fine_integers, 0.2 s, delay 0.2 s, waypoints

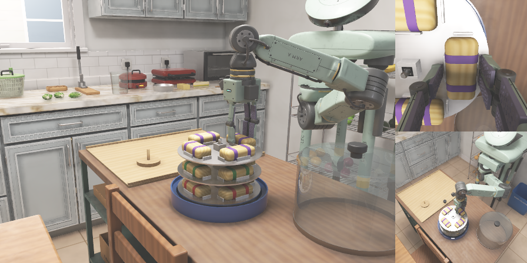R 698 131 170, 0 0 -100, -100 0 0, 48. Base. Camera 1287 826 417, -53 -81 -26, -84 55 0
69763,13123,16957,22211,-22199,-88,4751,0,0,0

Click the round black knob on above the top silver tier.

68985,7867,19756,22111,-22308,-57,4356,25,3,3
